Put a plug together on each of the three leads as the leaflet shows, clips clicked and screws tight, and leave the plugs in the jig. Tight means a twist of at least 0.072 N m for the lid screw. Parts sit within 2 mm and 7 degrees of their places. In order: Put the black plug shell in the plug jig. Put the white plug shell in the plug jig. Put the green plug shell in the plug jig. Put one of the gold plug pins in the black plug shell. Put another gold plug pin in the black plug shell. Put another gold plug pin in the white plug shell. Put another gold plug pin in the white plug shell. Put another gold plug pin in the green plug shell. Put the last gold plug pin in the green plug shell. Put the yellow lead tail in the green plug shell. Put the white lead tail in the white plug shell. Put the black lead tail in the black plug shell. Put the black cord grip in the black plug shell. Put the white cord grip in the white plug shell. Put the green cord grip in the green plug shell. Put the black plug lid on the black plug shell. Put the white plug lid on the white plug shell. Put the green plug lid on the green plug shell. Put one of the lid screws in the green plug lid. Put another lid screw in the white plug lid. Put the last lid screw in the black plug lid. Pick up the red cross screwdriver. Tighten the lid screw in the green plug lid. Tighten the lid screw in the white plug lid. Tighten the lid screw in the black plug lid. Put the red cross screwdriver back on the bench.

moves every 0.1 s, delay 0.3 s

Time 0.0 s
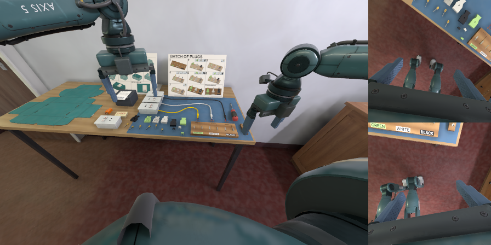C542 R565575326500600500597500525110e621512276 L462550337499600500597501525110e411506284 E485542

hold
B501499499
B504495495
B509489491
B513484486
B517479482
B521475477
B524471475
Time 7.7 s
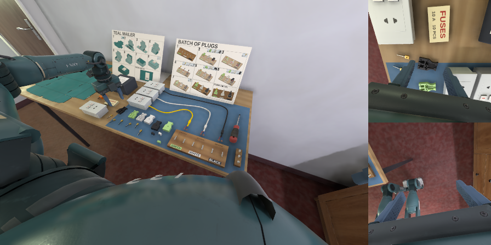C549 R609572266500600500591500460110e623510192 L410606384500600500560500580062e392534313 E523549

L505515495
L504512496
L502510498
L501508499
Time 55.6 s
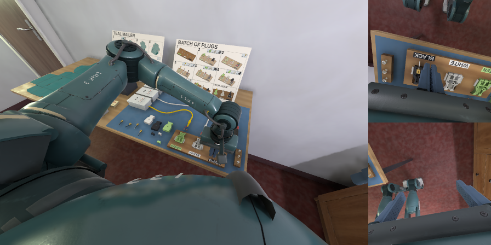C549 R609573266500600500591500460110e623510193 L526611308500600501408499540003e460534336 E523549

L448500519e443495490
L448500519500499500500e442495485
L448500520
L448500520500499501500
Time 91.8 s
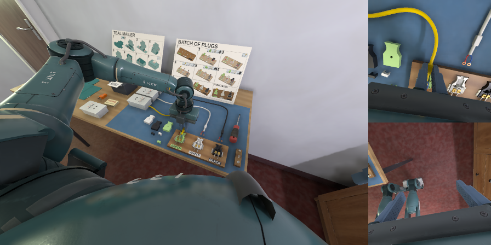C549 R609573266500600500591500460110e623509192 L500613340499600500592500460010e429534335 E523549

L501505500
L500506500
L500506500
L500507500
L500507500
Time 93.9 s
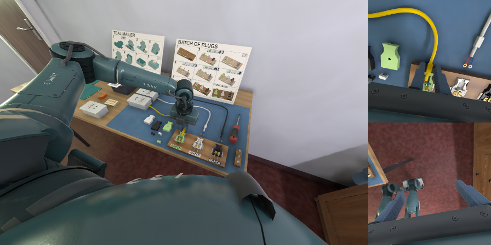C549 R610572266500600500591500460110e623509193 L500615340500600501592500460017e429535335 E523549

L503487500
L514487505
L528491510
L541495513
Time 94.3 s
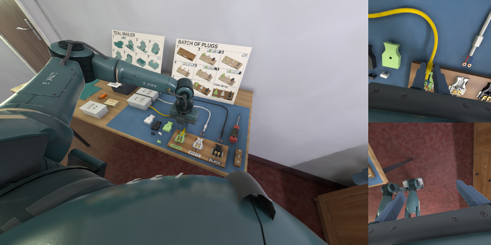C549 R609573266500600500591500460110e623509192 L500613340500600500592500460017e429535335 E523549

L547499515500501500503
L544500514
L536502511
L523506508
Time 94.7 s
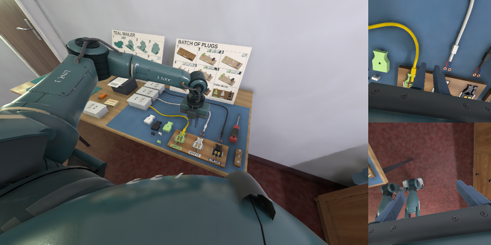C549 R609573266500600500591500460110e623509192 L514610344500600500592500460018e439534337 E523549

L511511504
L503509502
hold
L500500500
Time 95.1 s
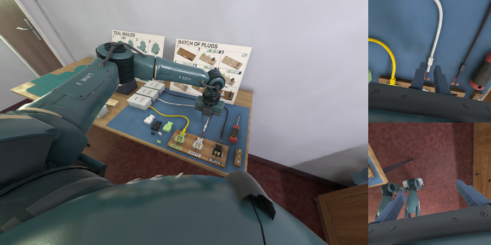C549 R609573266500600500591500460110e622509193 L527611349499600500591501459020e455536337 E523549

hold
hold
L500504500
L500508500
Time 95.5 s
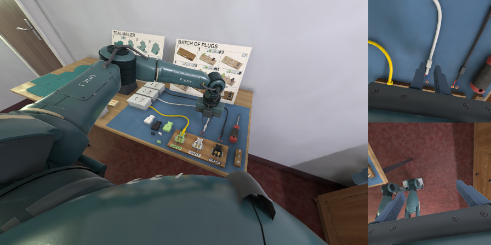C549 R609573266500600500591500460110e623509192 L527613349500600500591500459020e456538337 E523549

L500510500
L500509500
L500508500
L500507500
L500506500
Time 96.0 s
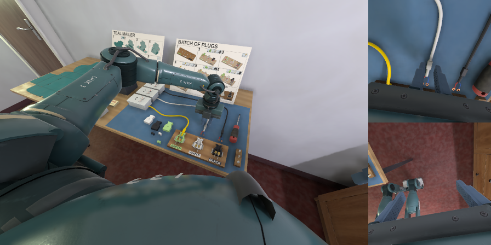C549 R609573266500600500591500460110e623509192 L527616349500600500591500459020e456539337 E523549

L499505500
L499503500
hold
L500500500500499500480
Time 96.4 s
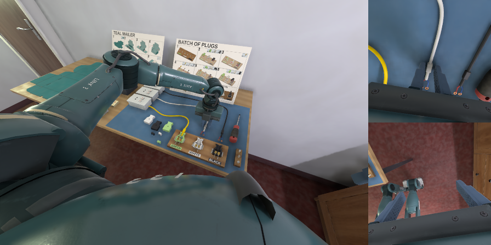C549 R609573266500600500591500460110e623509192 L527619349500600500591500459020e457541337 E523549

Le501496500
hold
hold
L501499500
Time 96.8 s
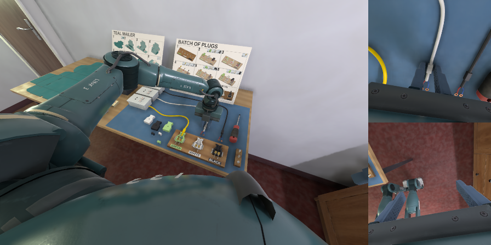C549 R609573266500600500591500460110e623509192 L527619349500600500592500460020e456541337 E523549

L501494500
L500487499
L498479495
L495476489
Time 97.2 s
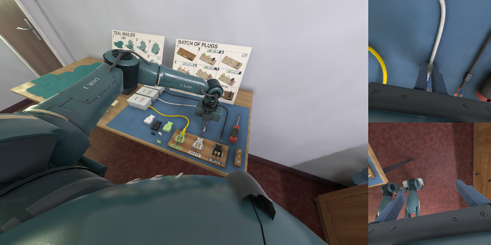C549 R609573266500600500591500460110e623509192 L527619349500600500592500460010e457540337 E523549

L490482477
L486491467
L486499466
L488504472
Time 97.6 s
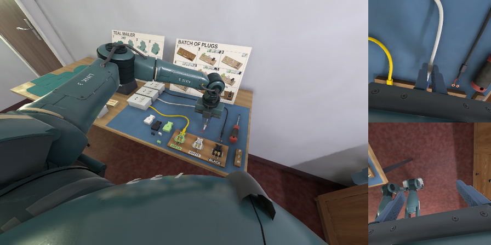C549 R609573266500600500591500460110e623509192 L526612346500600501592500460010e454536337 E523549

L493509484
L497511493
L500508498
hold
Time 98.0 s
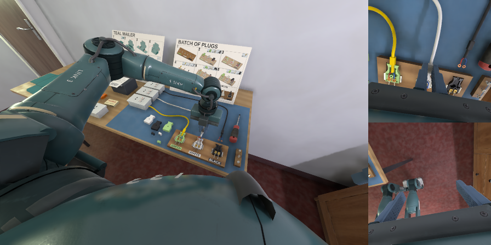C549 R609573266500600500591500460110e623509193 L521610334500600501592500460010e448534337 E523549

hold
hold
L500503501
L500505501
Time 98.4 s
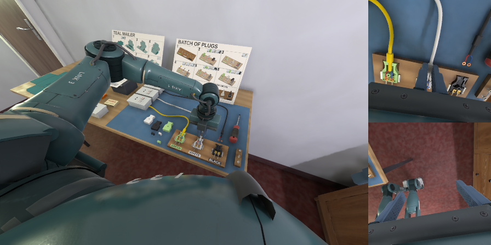C549 R609573266500600500591500460110e623509192 L520613332500600500592500460010e448535337 E523549

L500506500
L500506499
L499507499
L500507500
L500510500
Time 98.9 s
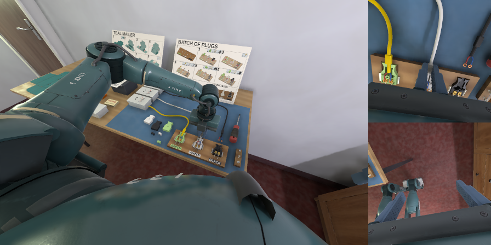C549 R609573266500600500591500460110e623509192 L520615332500600500592500460010e449536337 E523549

L500511500
L500510500
L500509500
L500506500
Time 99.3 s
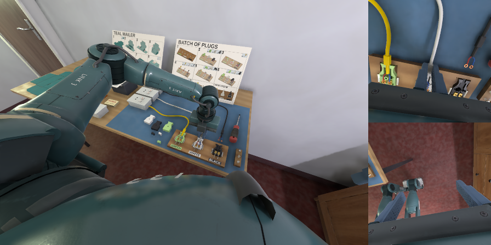C549 R610573266500600500591500460110e623509193 L520616332500600500592500460010e449537338 E523549

L500503500
L500499500
L500497500
L500496500
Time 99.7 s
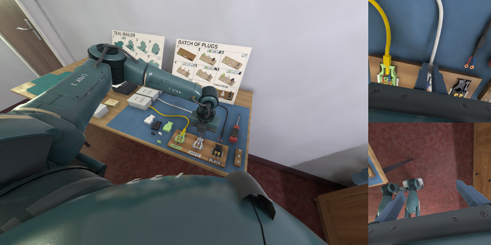C549 R609573266500600500591500460110e623509193 L520616332500600501592500460010e449537337 E523549

hold
hold
L500496500499501500510
L500496500499501500507
hold
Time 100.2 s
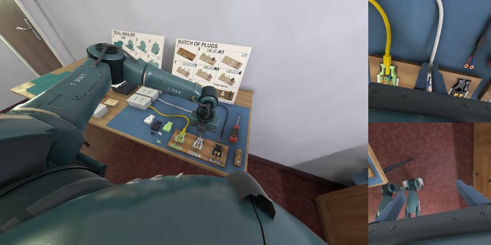C549 R609572266500600499591500460110e623509192 L520616332500600501592500460010e448537337 E523549

hold
L500497500
L500490499
L508486502e506491500
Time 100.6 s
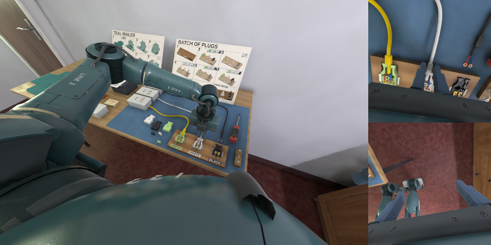C549 R610573266500600500591500460110e623509192 L520615332500600500591500460017e448536337 E523549

Re500501500 L521488507e519493499
L534494511e534497498
L544498514500499500500e542505496
L546498515501499500503
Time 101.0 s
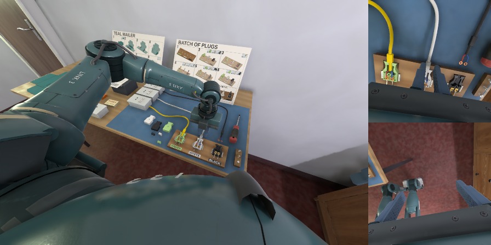C549 R610573266500600499591500460110e623510193 L522612333500600500591500460017e449536337 E523549

L541501514
L530505511
L517510506
L506510502
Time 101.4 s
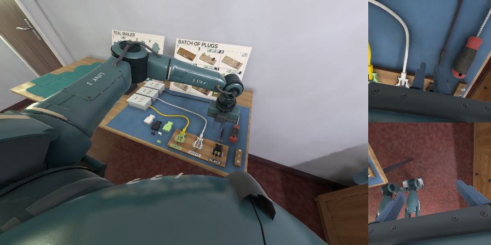C549 R609572266500600500591500460110e623509192 L540609338500600500592501460020e465535335 E523549

L501506501
hold
hold
L500500500
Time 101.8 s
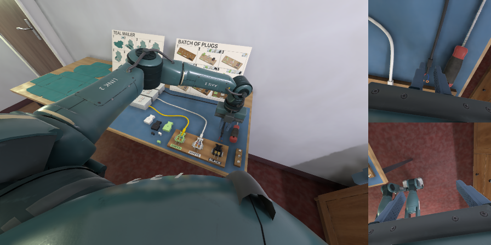C549 R609572266500600499591500460110e623509192 L547612340500600501592501460020e474538333 E523549

L500502500
L500506500
L500510500
L500510500
L500509500
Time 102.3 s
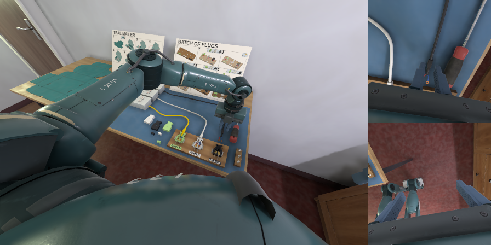C549 R609572266500600500591500460110e623509192 L547613340500600501592500460020e474539333 E523549

L500508500
L500507500
L500505500
L500503500
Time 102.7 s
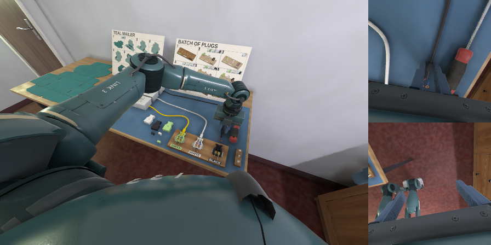C549 R609572266500600500591500460110e623509192 L547617340500600501592501460020e475541333 E523549

hold
hold
L500500500500500500480
hold
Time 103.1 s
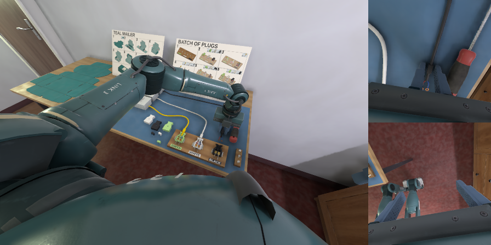C549 R609572266500600500591500460110e623509192 L547619340500600501592500460020e475542332 E523549

hold
hold
hold
hold
L500497500
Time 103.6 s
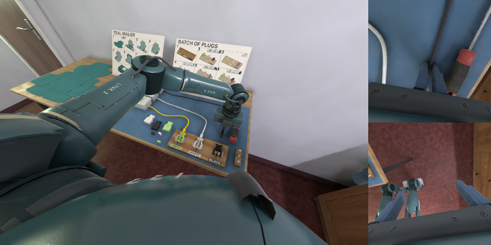C549 R609572266500600500591500460110e623509192 L547619340500600501592500460010e475542332 E523549

L500491500
L499483498
L497476493
L493478482
L488486470
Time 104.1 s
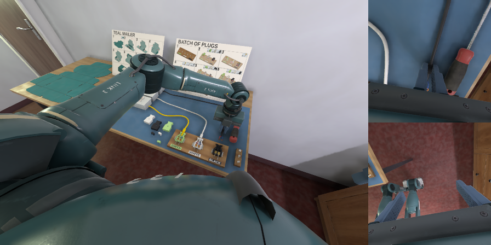C549 R609572266500600500591500460110e623509192 L546617340500600501592500460010e475541333 E523549

L486495465
L487502468
L491507478499501500500
L495511489
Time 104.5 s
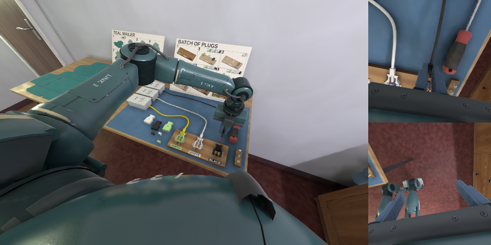C549 R609572266500600500591500460110e623509192 L543609331500600501592500460010e470536334 E523549

L498510496
hold
L501501500
hold
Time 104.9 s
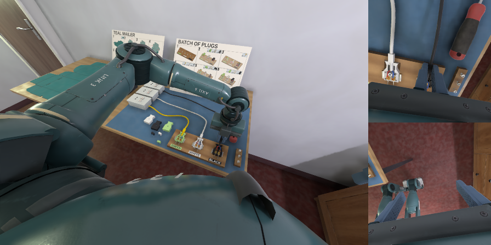C549 R609572266500600500591500460110e623509192 L539612323500600500592500460010e468536335 E523549

hold
L500503500
L500505501
L500506501
L500506500
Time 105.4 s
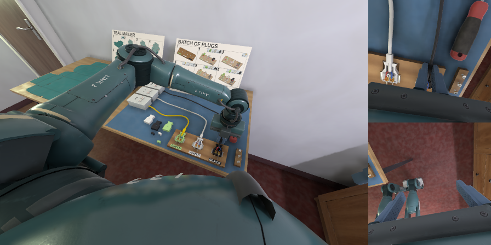C549 R609572266500600500591500460110e623509192 L539613323500600500591500460010e468537335 E523549

L500507500
L500507500
L500510500
L499511500
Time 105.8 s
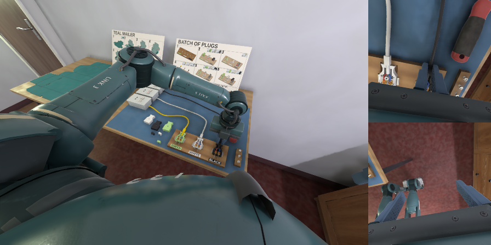C549 R609572266500600500591500460110e623509193 L539615323500600500591500459010e468538335 E523549

L499510500
hold
L500506500
L500503500
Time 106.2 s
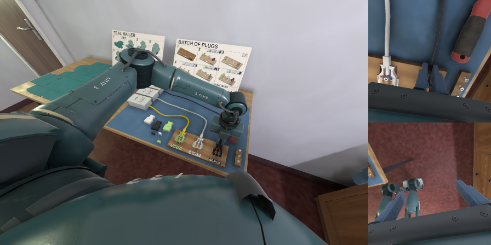C549 R610572266500600500591500460110e623509193 L540616324500600500591500459010e469539335 E523549

L500500500
L500497500e500495501
L500496500
hold
hold
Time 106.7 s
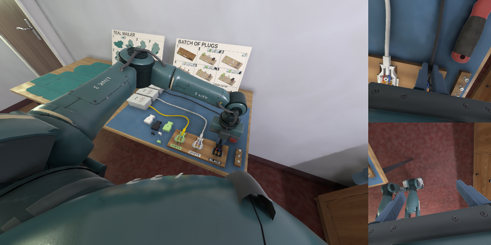C549 R609572266500600500591500460110e623509192 L539616323500600501591500459010e468538335 E523549

L500496500499500500510
L500496500499500500507
hold
hold
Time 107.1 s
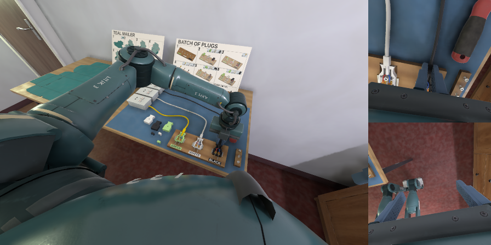C549 R609572266500600499591500460110e623509192 L539616323500600501591500459010e468538335 E523549

L499498500
L499490500
L492486502
L479488505
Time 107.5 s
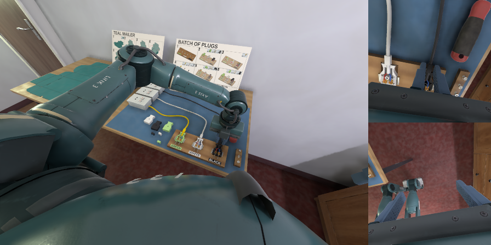C549 R609573266500600500591500460110e623509192 L539615323500600500591500459017e468537335 E523549

L464493509500501500500
L453497512500502500500
L447500513500503501506
L445500513500503501500
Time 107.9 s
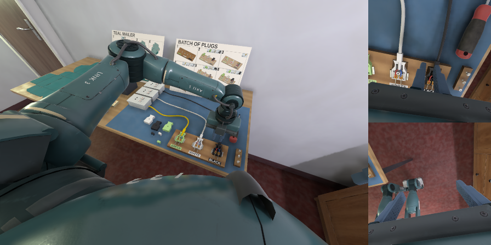C549 R609573266500600500591500460110e623509192 L533610325500600500591500459017e463534336 E523549

L446500513500503500500e447494494
L446500513500502500500
L446501513500502501500
L446501514500502501500
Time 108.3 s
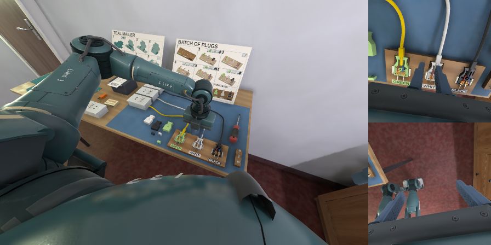C549 R609573266500600500591500460110e623509192 L511609331500600500590500456023e442533337 E523549

L446500513500503501500
L446500512
L450500512500502500500
L458501511500502500500
